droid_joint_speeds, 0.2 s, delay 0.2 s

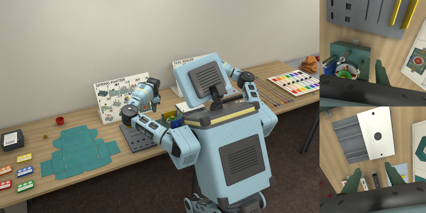R joints 135 31 -90 72 -81 100 -48, 614 -224 980, -1 0 -100, 100 -2 -1, 60. L joints 133 35 -89 89 99 -97 -36, 560 190 948, -1 1 -100, 100 -1 -1, 15. Torso joints 330. Base. Camera -766 738 2002, 74 -33 -58, -42 -91 -1

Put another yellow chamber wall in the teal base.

[0.02, 0.00, 0.01, 0.00, 0.01, 0.01, 0.00, 0.45, -0.02, 0.28, -0.16, -0.25, -0.07, 0.12, -0.56, 0.87, -0.008, 0.000, 0.000, 0.00]
